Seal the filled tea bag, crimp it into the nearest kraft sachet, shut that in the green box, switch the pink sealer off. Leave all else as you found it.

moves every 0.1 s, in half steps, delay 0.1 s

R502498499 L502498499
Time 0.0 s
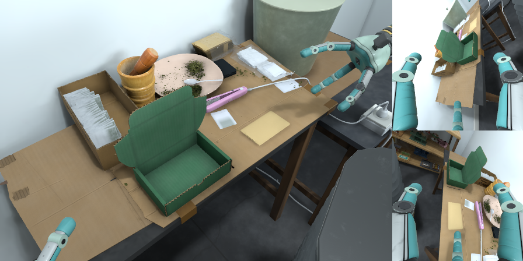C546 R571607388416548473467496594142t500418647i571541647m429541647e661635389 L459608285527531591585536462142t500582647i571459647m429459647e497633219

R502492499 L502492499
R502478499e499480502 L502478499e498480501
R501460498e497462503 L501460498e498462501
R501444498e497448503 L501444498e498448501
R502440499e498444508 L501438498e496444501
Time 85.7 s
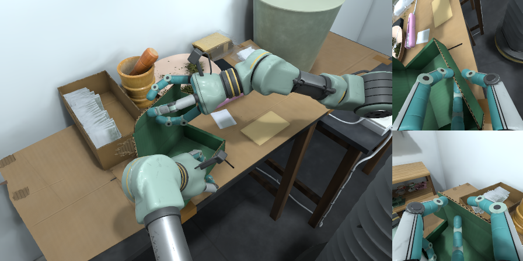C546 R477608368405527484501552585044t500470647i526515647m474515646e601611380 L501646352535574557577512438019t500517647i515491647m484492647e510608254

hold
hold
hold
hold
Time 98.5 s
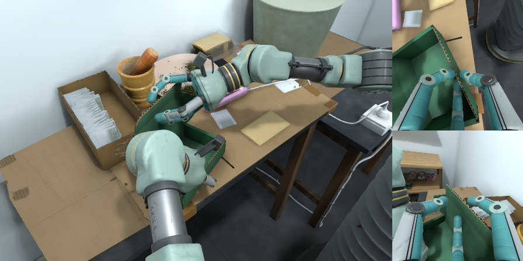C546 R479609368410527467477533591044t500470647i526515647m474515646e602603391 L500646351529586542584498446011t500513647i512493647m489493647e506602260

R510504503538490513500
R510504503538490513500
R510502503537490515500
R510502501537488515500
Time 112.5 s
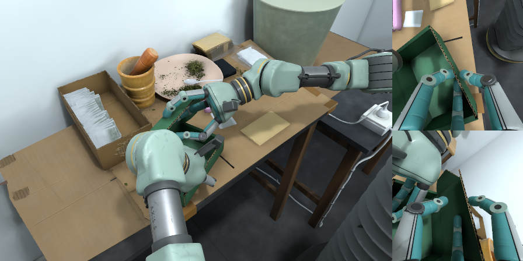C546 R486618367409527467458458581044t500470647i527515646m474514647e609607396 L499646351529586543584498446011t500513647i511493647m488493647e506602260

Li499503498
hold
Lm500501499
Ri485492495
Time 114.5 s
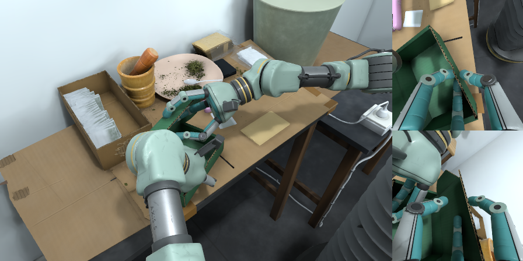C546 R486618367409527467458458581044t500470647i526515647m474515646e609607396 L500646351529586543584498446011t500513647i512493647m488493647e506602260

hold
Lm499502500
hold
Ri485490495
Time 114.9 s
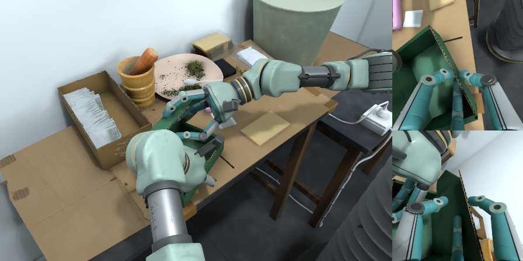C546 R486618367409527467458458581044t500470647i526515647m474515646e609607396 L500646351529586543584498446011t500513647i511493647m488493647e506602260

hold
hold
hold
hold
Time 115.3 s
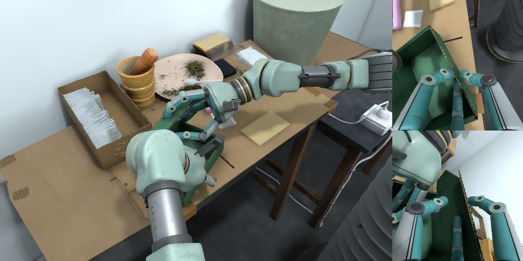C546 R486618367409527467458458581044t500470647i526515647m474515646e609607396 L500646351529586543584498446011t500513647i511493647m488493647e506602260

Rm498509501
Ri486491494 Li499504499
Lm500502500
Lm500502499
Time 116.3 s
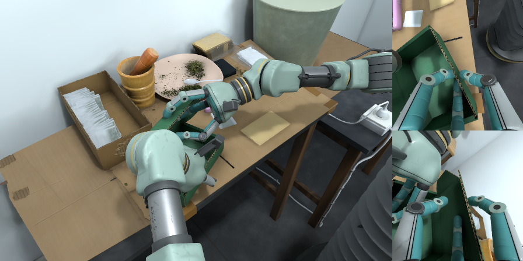C546 R486618367409527467458458581044t500470647i526515647m474515647e609607396 L500646351529586543584498446011t500513647i512493646m488493646e506602260

hold
Rm498509501
hold
hold
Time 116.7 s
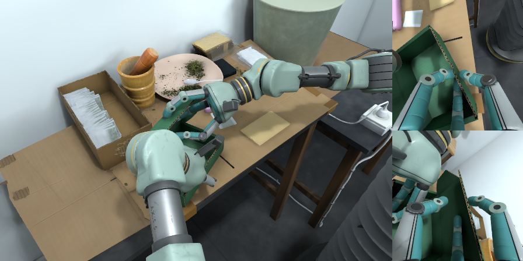C546 R486618367409527467458458581044t500470647i526515647m474515647e609607396 L500646351529586543584498446011t500513647i512493646m488493646e506602260

hold
hold
Li499504499
hold
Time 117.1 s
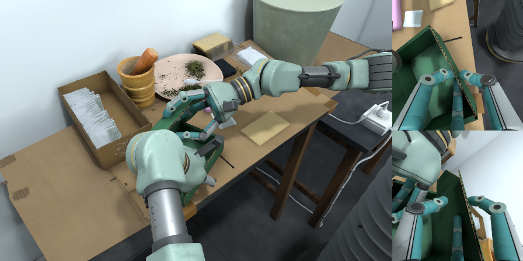C546 R486618367409527467458458581044t500470647i526515647m474515647e609607396 L500646351529586543584498446011t500513647i512493646m488493646e506602260

hold
Ri487491494 Li498504499
hold
hold
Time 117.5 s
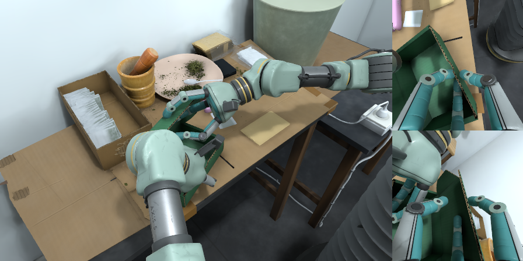C546 R486618367409527467458458581044t500470647i526515647m474515647e609607396 L500646351529586543584498446011t500513647i512493646m488493647e506602260

hold
Rm498510501 Lm501502500
hold
Ri486491494
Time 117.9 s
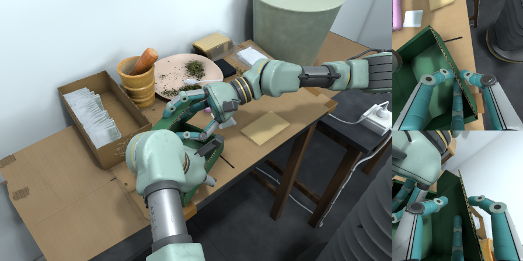C546 R486618367409527467458458581044t500470647i526515646m474515647e609607396 L500646351529586543584498446011t500513647i512493647m488493647e506602260

hold
Rm497510501
hold
hold
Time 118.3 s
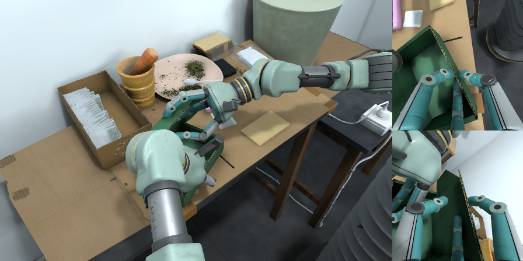C546 R486618367409527467458458581044t500470647i526515646m474515646e609607396 L499646351529586543584498446011t500513647i512493647m489493647e506602260

Li498503499m500501499
hold
hold
L504498499
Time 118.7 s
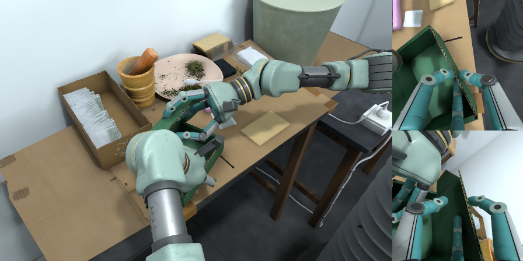C546 R486618367409527467458458581044t500470647i526515646m474515646e609607396 L499646351529586543584498446011t500513647i512493647m489493647e506602260

hold
hold
Ri486490495
hold
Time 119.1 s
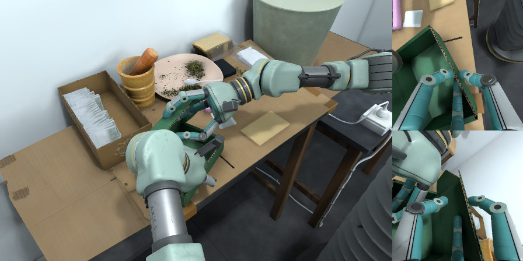C546 R486618367409527467458458581044t500470647i526515646m474515646e609607396 L500646351529586543584498446011t500513647i511493647m488493646e506602260

hold
Lm500502500
hold
Li499504498
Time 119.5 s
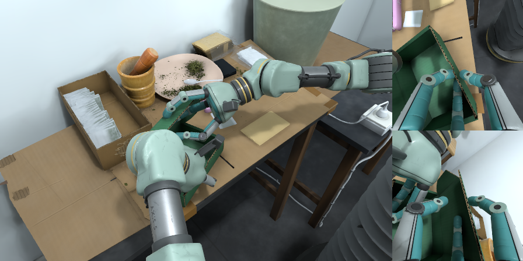C546 R486618367409527467458458581044t500470647i526515646m474515646e609607396 L500646351529586543584498446011t500513647i511493647m488493647e506602260

hold
Rm497509502
hold
hold
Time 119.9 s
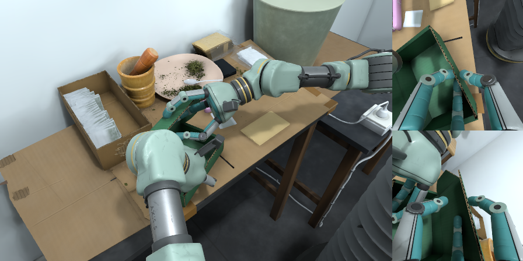C546 R486618367409527467458458581044t500470647i526515646m474515646e609607396 L500646351529586543584498446011t500513647i512493646m488493647e506602260

hold
hold
hold
hold
hold
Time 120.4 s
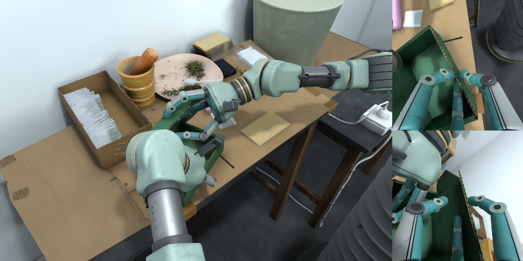C546 R486618367409527467458458581044t500470647i526515647m474515647e609607396 L500646351529586543584498446011t500513647i512493646m488493647e506602260

hold
Li499503499
hold
hold
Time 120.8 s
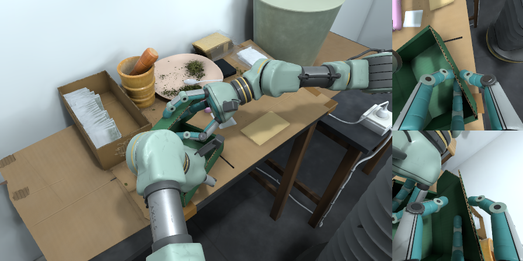C546 R486618367409527467458458581044t500470647i526515647m474515647e609607396 L500646351529586543584498446011t500513647i512493646m488493647e506602260

hold
Li499504499
hold
hold
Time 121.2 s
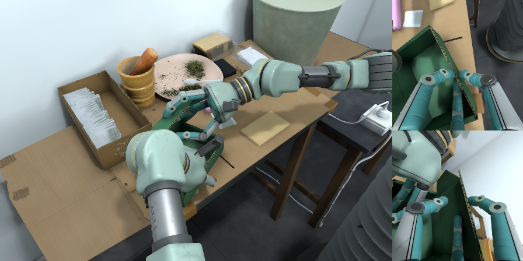C546 R486618367409527467458458581044t500470647i526515647m474515647e609607396 L500646351529586543584498446011t500513647i512493646m488493647e506602260

hold
hold
Li499504499
hold
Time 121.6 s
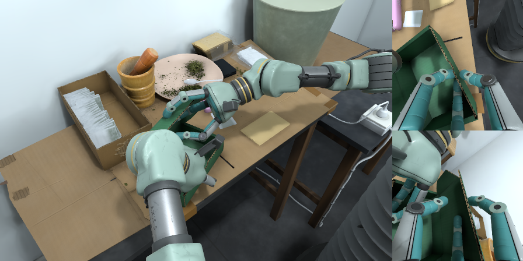C546 R486618367409527467458458581044t500470647i526515647m474515647e609607396 L500646351529586543584498446011t500513647i512493647m488493647e506602260

Rm497510502
hold
Rm497510501
hold
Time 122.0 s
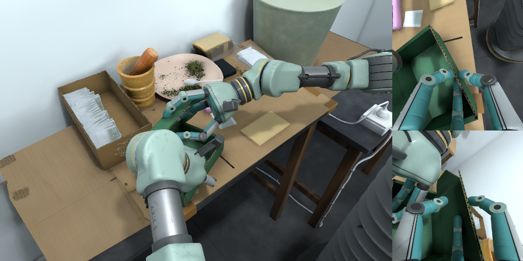C546 R486618367409527467458458581044t500470647i526515647m474515647e609607396 L500646351529586543584498446011t500513647i512493647m488493647e506602260

Rm496510501 Lm501502499
hold
hold
Lm500502499
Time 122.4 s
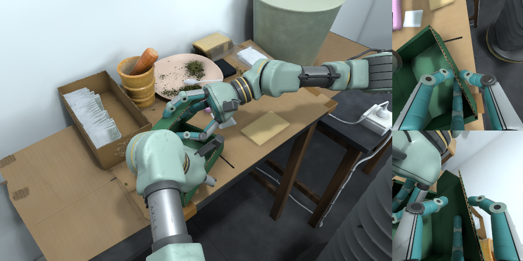C546 R486618367409527467458458581044t500470647i526515647m474515647e609607396 L500646351529586543584498446011t500513647i512493647m489493646e506602260

hold
hold
hold
Lm500502500
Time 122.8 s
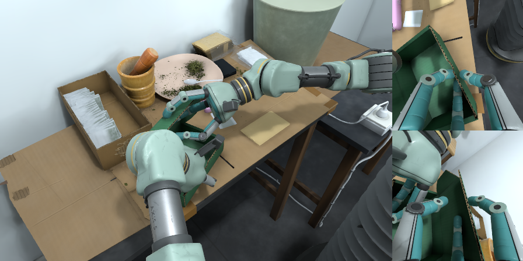C546 R486618367409527467458458581044t500470647i526515647m474515647e609607396 L500646351529586543584498446011t500513647i512493647m488493646e506602260

hold
hold
hold
hold
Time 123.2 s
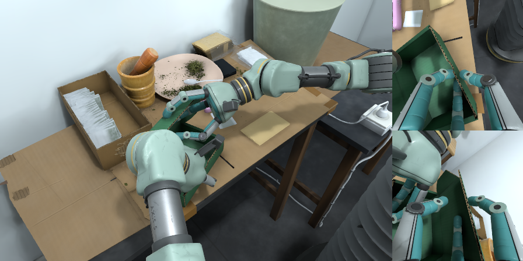C546 R486618367409527467458458581044t500470647i526515647m474515647e609607396 L500646351529586543584498446011t500513647i512493647m488493646e506602260

hold
Ri486490494
hold
hold
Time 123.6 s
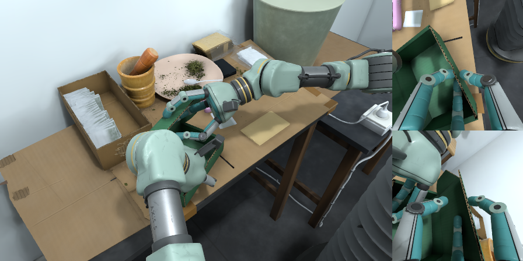C546 R486618367409527467458458581044t500470647i526515647m474515647e609607396 L500646351529586543584498446011t500513647i512493647m488493647e506602260

hold
hold
hold
Li498503499
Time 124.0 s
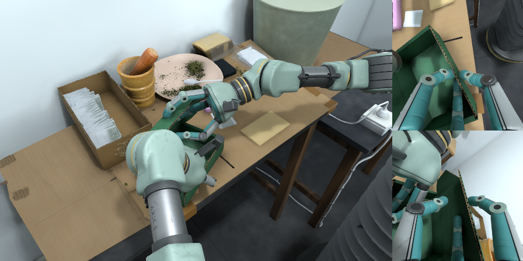C546 R486618367409527467458458581044t500470647i526515646m474515647e609607396 L500646351529586543584498446011t500513647i512493647m488493647e506602260

hold
hold
hold
hold
